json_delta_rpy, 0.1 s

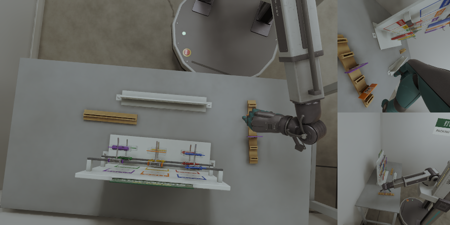R 504 171 862, -44 -24 -87, 52 -85 -2, 41, tips 15 6 122, 15 88 122, 6 36 87, -8 32 78, -18 32 70. Base. Camera 714 -91 2066, -9 -3 -99, -34 94 0

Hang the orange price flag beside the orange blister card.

{"arm": {"position": {"x": -4.0, "y": 2.7, "z": -10.4}, "rotation": {"roll": -0.5, "pitch": -0.3, "yaw": -3.0}}}
